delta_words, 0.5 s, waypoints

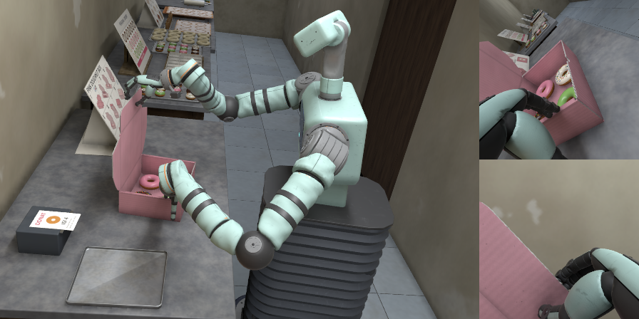R -265 552 1357, -49 87 4, -87 -49 7, 22, tips 13 22 104, 18 57 105, 4 57 105. L -105 787 1139, -2 100 7, 24 7 -97, 81, tips 13 12 103, 18 -88 105, 3 -91 104. Base. Camera 1676, 6 47 88, 99 -13 0

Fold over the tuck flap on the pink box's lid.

R down 1 near 1 tipaway 0 close 14t500507500i500491500m500492500 L down 4 near 1t500500500i500497498m500500500 B500500500
